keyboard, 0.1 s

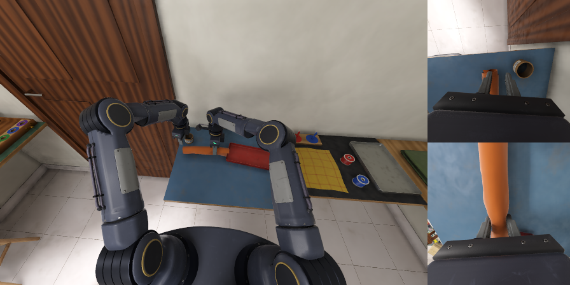R 8 685 519, -1 99 -13, 9 13 99, 32. L -171 643 559, -8 99 8, 24 -6 97, 29. Base. Camera 746, 0 77 64, 100 0 0

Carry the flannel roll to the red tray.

R> d13 r8 s9 k3 x9 L> a5 r3 w4 i1 e3 j2 z40
